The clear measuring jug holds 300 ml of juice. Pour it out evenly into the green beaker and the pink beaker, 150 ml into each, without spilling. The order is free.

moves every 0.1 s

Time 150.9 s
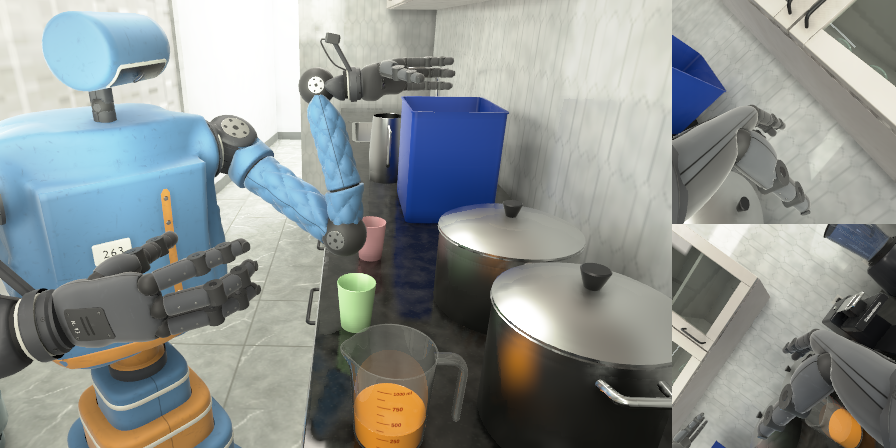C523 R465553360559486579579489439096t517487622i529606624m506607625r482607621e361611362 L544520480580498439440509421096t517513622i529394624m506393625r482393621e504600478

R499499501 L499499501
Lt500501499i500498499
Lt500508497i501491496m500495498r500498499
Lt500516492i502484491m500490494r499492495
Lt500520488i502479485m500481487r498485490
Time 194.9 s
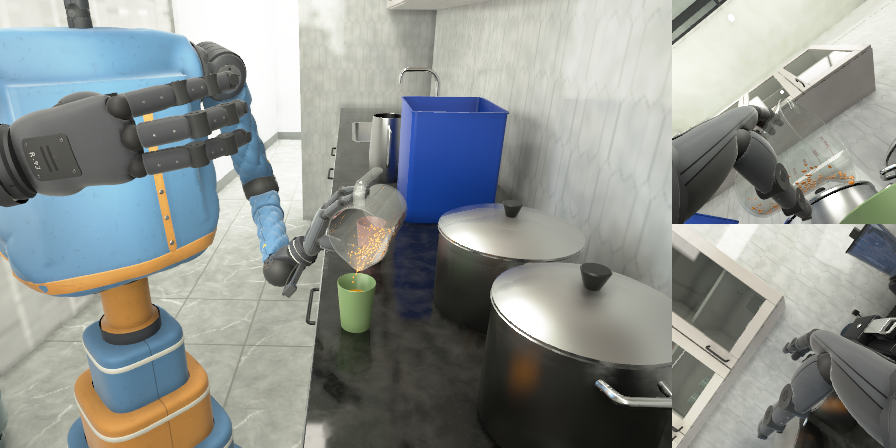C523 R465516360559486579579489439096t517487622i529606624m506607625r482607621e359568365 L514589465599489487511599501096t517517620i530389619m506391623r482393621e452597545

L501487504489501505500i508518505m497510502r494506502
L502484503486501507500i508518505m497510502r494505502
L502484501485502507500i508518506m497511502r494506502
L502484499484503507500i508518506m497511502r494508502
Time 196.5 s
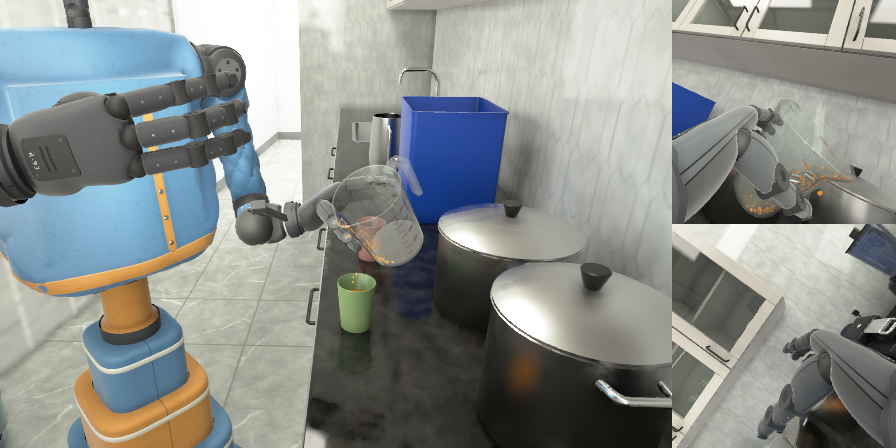C523 R465516359560486579579489439096t517487622i529606624m506607625r482607621e359568365 L516575437582520446446557438096t517517620i530388619m506391623r482393621e449603522

L500499468491511511500i508519505m497510501r494506502e515498481
L500500467491512511500i508518505m497510501r494506502e519496482
L501500465492512512500t499477504i508518505m497510502r494506502e522494482
L502501464492512512500i508518506m497511502r495508502e522493480
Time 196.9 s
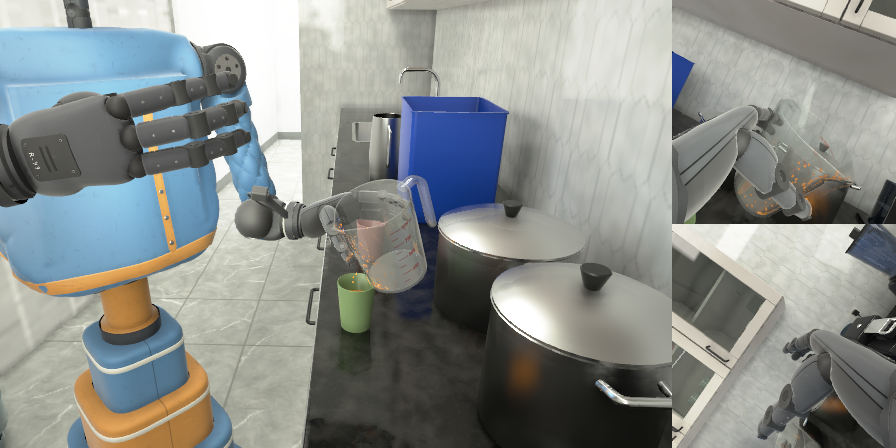C523 R465516359560486579579489439096t517487622i529606624m506607625r482607621e359568365 L516576420566525430426537443096t516517620i530388619m506391623r482393621e457601514

L502503462493512512500i508518506m497511502r495508502e517494479
L501505460494513512500i508518506m497511502r495508502e520491479
L501508457495513512500i508519506m497511502r495508502e520489478
L503514458495512512500t500477504i508519505m497511502r494507502e514491478
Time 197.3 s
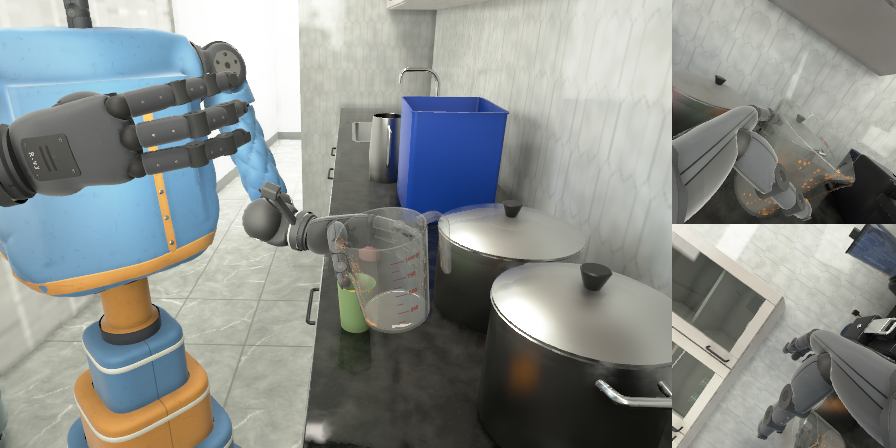C523 R465516359560486579579489439096t517487622i529606624m506607625r482607621e359568365 L517580401547529416412517457096t516517620i530388619m506391623r482393621e465598504

L502524461496512511500i508519506m497511502r494507502e515490483
L501532468497510509500i508518505m497511501r494508502e514491488
L502536477498507507500i508518505m497511501r494508502e506495491
L501537485499505505500i508518506m497511502r494508502e499499493
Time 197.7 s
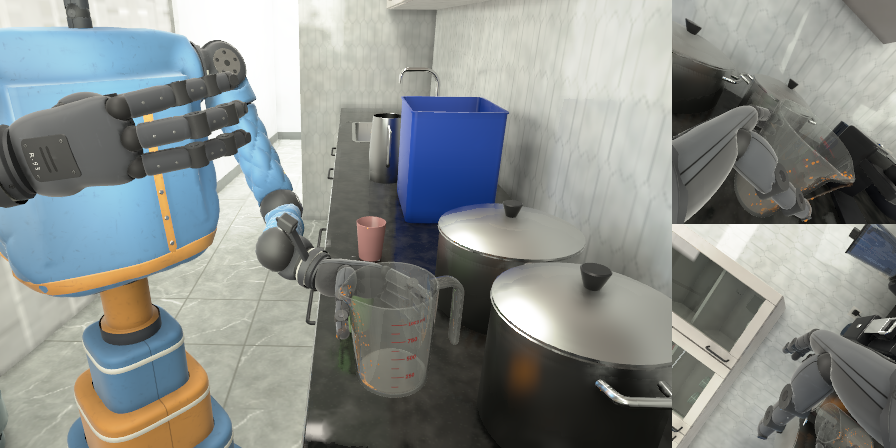C523 R465516359560486579579489439096t517487622i529606624m506607625r482607621e358568365 L517595387531530410405503468096t516517620i530388619m506391622r482393621e470594498

L500534491500503503500i508518505m497511502r494508502
L499532495500502502500i508518505m497511502r494508502
L499528497500502501500i508519506m497511502r494508502
L499524499i508518506m497511502r494508502
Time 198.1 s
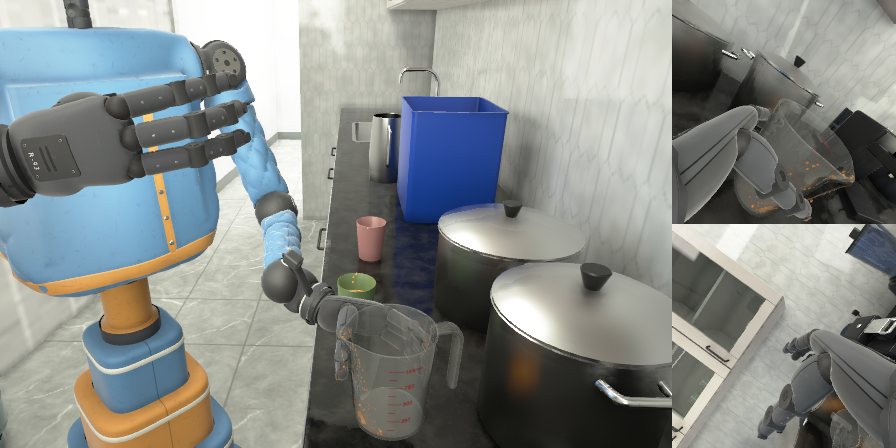C523 R465516359559486579579489439096t517487622i529606624m506607625r482607621e358568365 L517609384527530409404500472096t516517620i530388619m506390623r482393621e467595496

L500519501t501477504i508518506m497511502r494508502
L499514501i508519506m497511502r494508502
L499510501500500501500i508519506m497511502r494507502
L499506501i508519506m497511502r494507502e502498498
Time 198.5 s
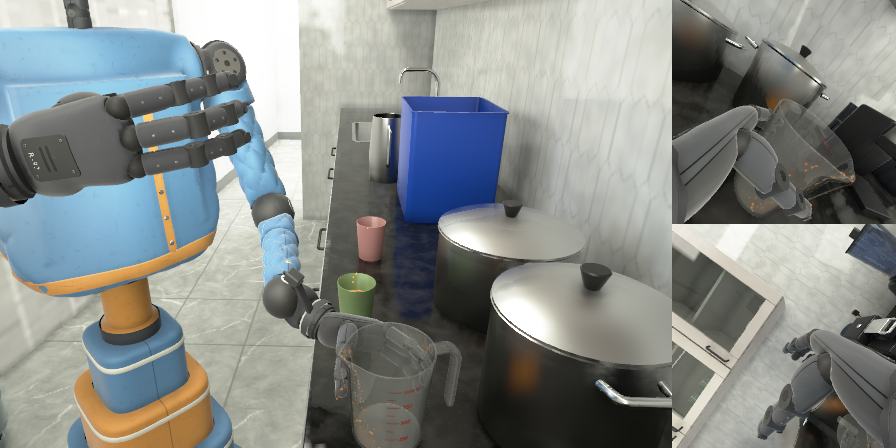C523 R465516359559486579579489439096t517487622i529606624m506607625r482607621e358568365 L517616384527531409404499472096t516517620i530388619m506391623r482393621e465596496

Li508519506m497511502r494507502
Li508519505m497511501r494507502
L500498501i508519505m497511501r494507502
Li508519505m497511501r494507502
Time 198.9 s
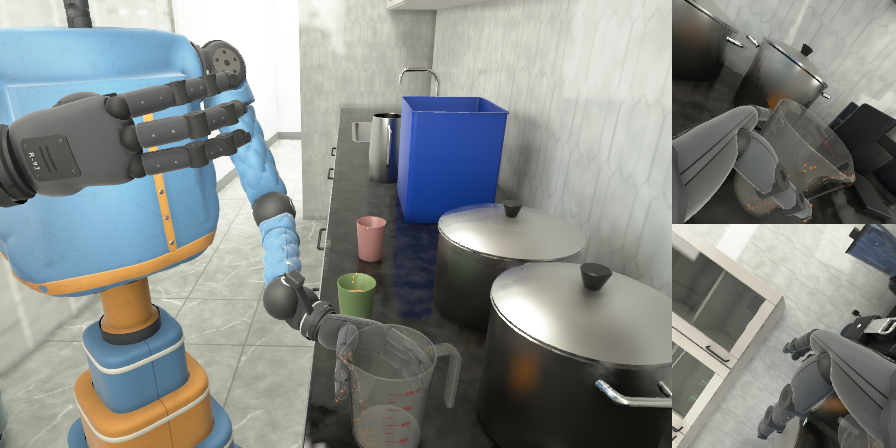C523 R465516359559486579579489439096t517487622i529606624m506607625r482607621e358568365 L517616384527531409404499472096t517517620i530388619m506391623r482393621e466595496

Li508518506m497511502r494508502
Lt500480504i504516506m498509502r496506501
Lt500492503i502506503m499504501r498503501
Lt500501500i500501500m500500499r500499500
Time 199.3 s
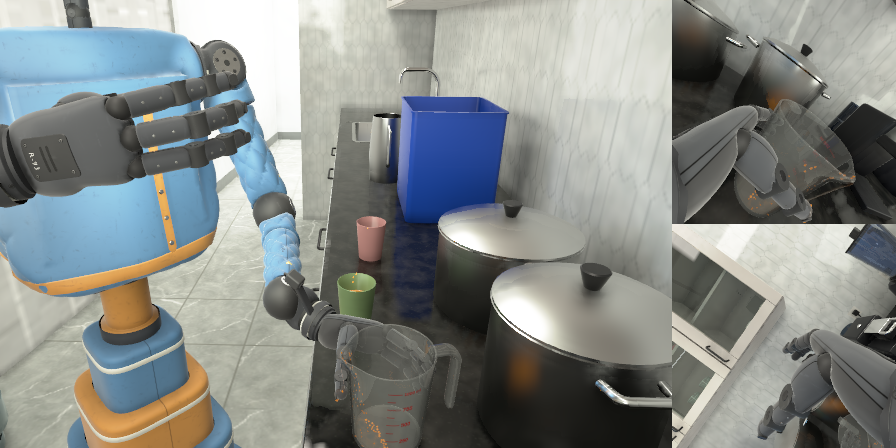C523 R465516359559486579579489439096t517487622i529606624m506607625r482607621e358568365 L517616384527531409404499472096t516519619i530387619m506391623r482393621e466595495

Lt500501499i500500499m500499499r500499499
Lt500499499i500498498m500497498r500497499
Lt500501499i500498498m500497498r500497498
Lt501504497i501495497m500495497r499495497
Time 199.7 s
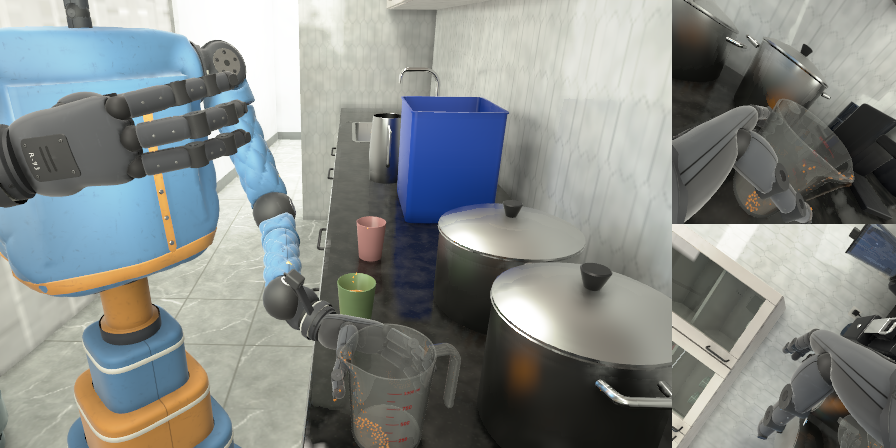C523 R465516359559486579579489439096t517487622i529606624m506607625r482607621e358568365 L517616384527531409404499472096t516521618i530385617m506388620r482390620e466595495

Lt501510495i501490493m500492495r499493495
Lt501507497i501491494m500493496r499492495
Lt500504498i500496497m500495497r499492495
Li500501501
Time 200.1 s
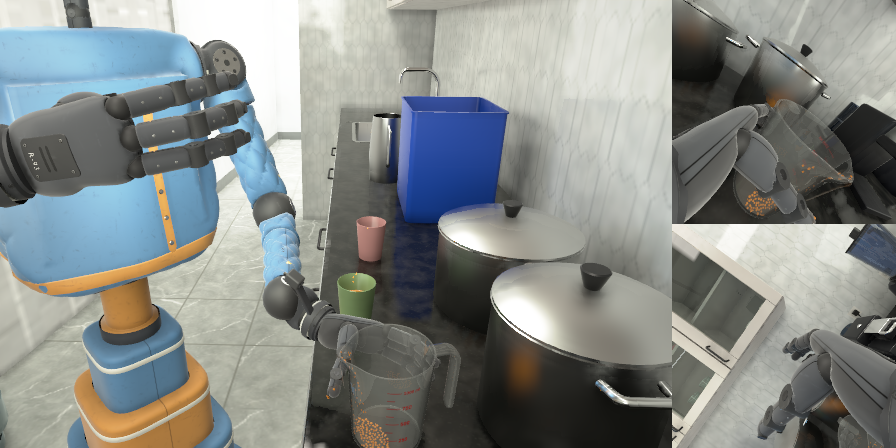C523 R465516359559486579579489439096t517487622i529606624m506607625r482607621e358568365 L517616384527531409404500472096t517526616i531377611m506380616r481380614e466595495

Li500503503
Li500503503
hold
hold
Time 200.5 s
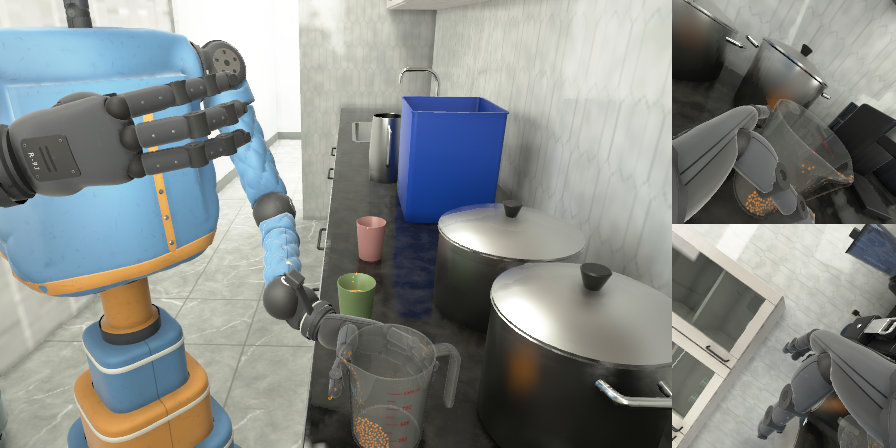C523 R465516359559486579579489439096t517487622i529606624m506607625r482607621e358568365 L517616384527531409404500472096t517525616i531380615m506379616r481379613e466595495

hold
hold
hold
L500499502
